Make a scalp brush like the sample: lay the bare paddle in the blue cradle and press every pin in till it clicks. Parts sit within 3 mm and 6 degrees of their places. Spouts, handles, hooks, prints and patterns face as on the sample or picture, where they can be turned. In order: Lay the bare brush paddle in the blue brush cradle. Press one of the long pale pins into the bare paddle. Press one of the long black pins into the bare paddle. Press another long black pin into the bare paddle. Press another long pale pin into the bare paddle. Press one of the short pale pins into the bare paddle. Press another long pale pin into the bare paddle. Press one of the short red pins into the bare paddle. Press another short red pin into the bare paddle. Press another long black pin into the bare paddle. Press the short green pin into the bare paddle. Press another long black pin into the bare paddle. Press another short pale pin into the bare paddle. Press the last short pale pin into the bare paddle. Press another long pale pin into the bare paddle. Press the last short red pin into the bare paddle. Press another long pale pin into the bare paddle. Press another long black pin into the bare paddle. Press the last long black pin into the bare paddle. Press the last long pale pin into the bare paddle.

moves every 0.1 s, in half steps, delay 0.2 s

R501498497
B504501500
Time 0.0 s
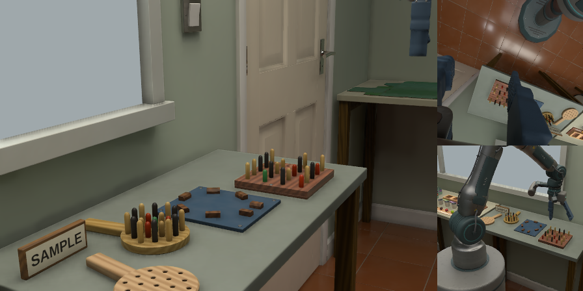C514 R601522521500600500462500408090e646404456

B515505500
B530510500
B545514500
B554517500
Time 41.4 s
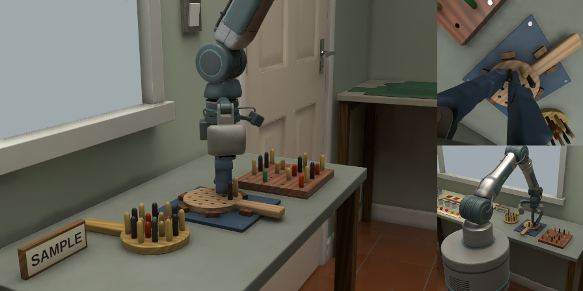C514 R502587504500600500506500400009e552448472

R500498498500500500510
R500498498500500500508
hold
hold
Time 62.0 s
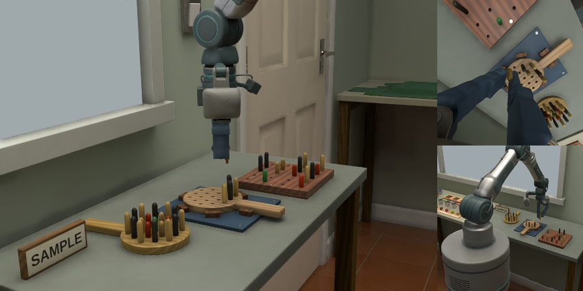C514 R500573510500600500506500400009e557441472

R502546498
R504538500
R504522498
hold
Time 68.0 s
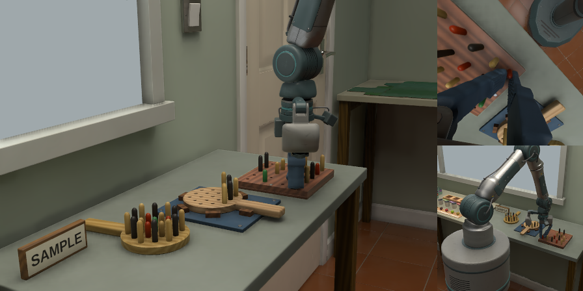C514 R540589515500600500493500400009e569439485

R498426496
R494420494
R473436486500498500500
R444456470498494500500
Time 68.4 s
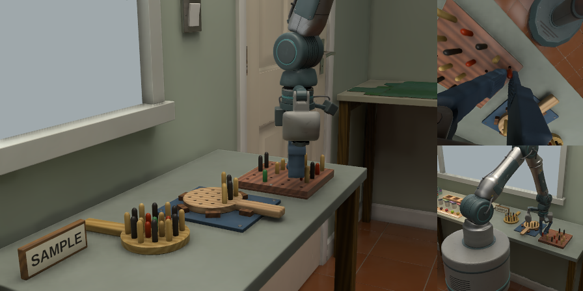C514 R540579515500600500493500400009e573430480

R417476457498492500500
R401490449498492500500
R398496446500492500500
R397498446500490502500
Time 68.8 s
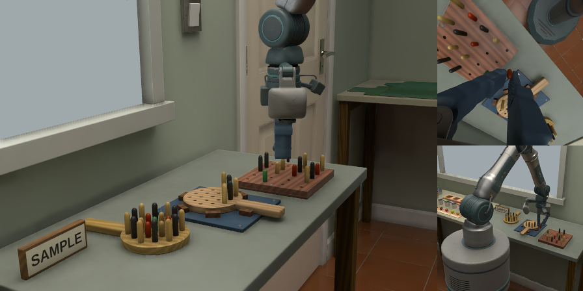C514 R528571509500600500497500400009e568430473

R400496447498490502500
R405498449498492502500
R421502458498494502500
R443510470500494502500
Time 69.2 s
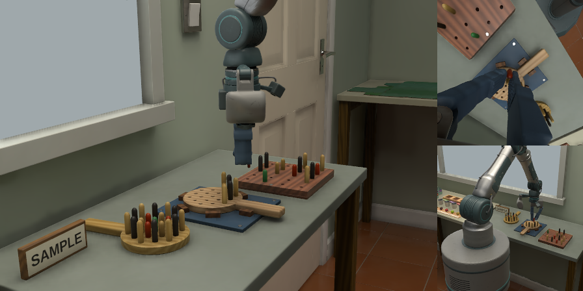C514 R507571499501600499503499400009e558435466

R471524485
R488542493
R500552498
R504550500
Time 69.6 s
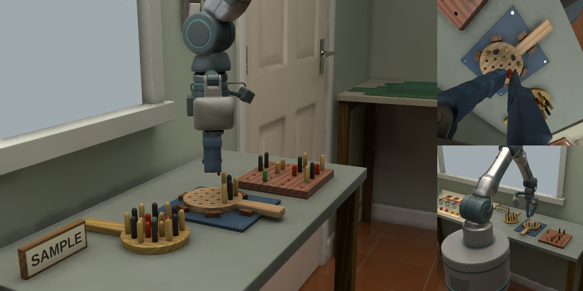C514 R497575494500600499506499400009e552441464

R504534500
R504516498
hold
hold
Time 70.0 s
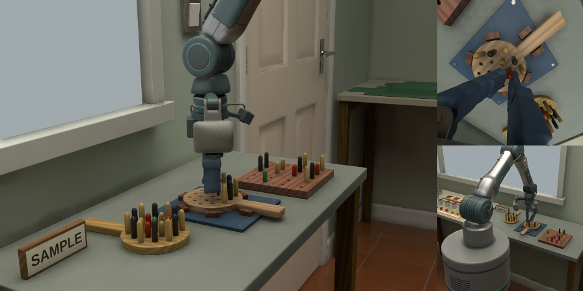C514 R497584494500600499506499400009e550446466

hold
R500502500
R500506500
R502508500
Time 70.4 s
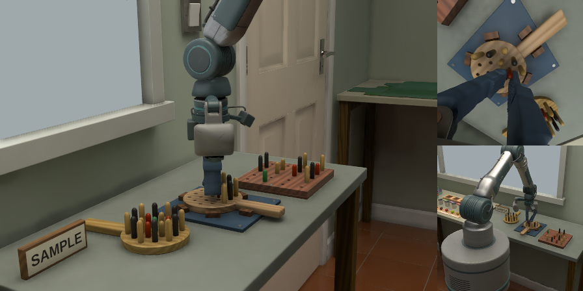C514 R497584494500600499506499400009e550446466

R502508498
R502510498
R502514498
R502518498
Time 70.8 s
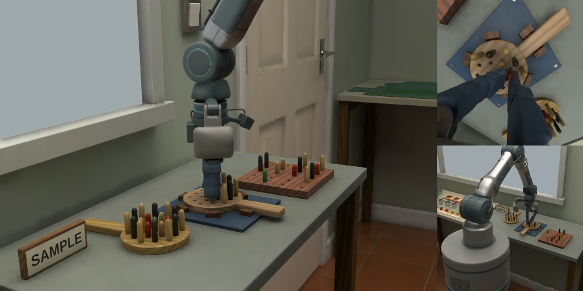C514 R497586494500600499506499400008e549447466

R502520498
hold
hold
hold
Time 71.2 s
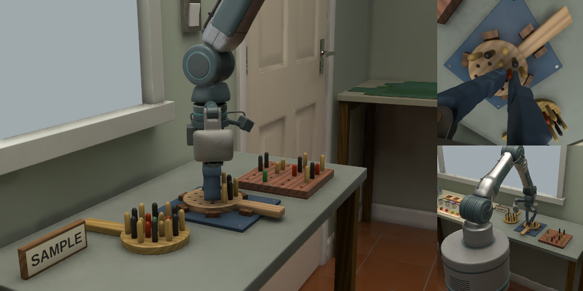C514 R497588494500600499506499400009e548448467

R502504498
R502500496500500500510
R502498496500500500508
hold
R502498498
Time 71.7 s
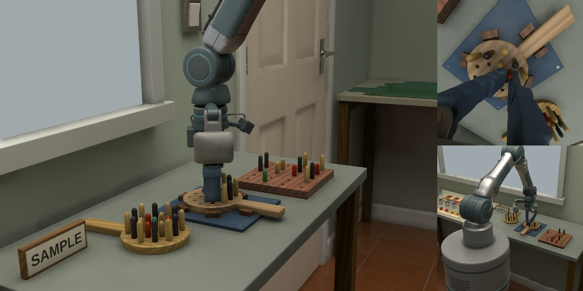C514 R497588494500600499506499400018e549448466

R502494498
R502474496
R500452496
R504438500
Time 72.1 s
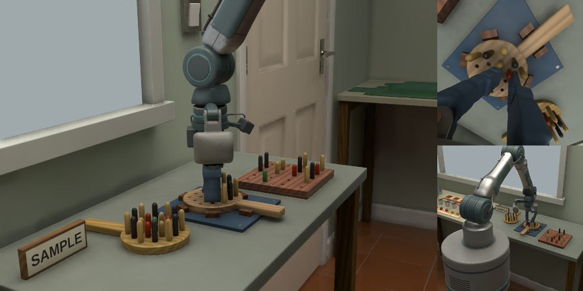C514 R497586493500600499506499400017e549447466

R512442507
R532460530500502500500
R555480552500506500500
R572494569500508500500
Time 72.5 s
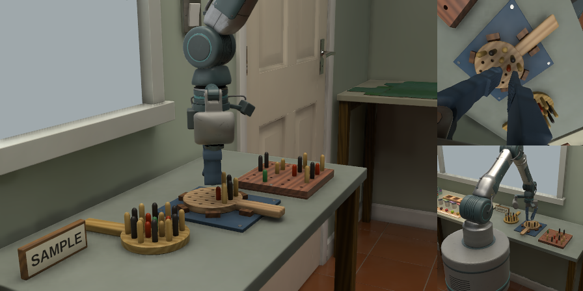C514 R499576495500600499506499400017e554439465

R579496574500506500500
R579498575500506500500
R580498574502508498500
R577496573502508498500
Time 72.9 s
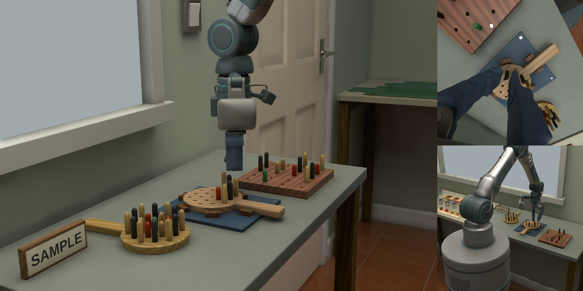C514 R512575508500600499502499400017e562437474

R578498572502506498500
R579502571502506500500
R576506568502506500500
R562512558502506500500
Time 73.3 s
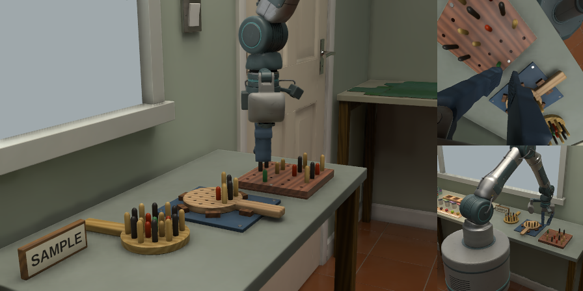C514 R527575523500600499497499400017e570436483

R546516542502504498500
R525510521
hold
R502496498502502500500
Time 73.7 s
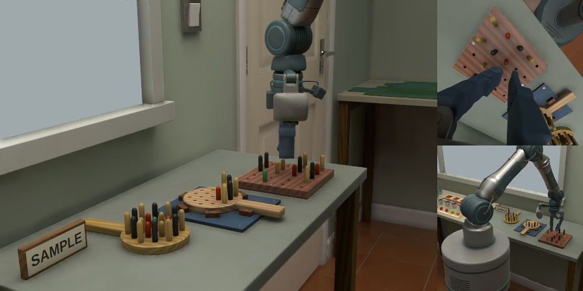C514 R539578534500600499494499400017e575438489

hold
hold
R502518500
R500536498
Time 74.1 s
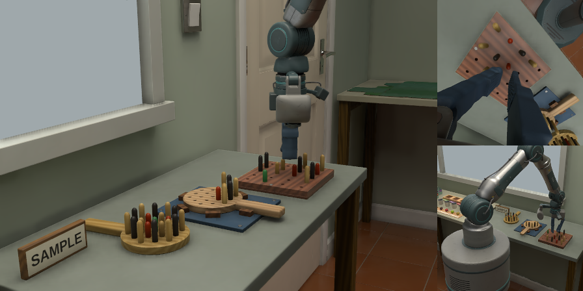C514 R539578534500600500493500400017e575438489

R502550498
R500544498
R502530500
R502512502
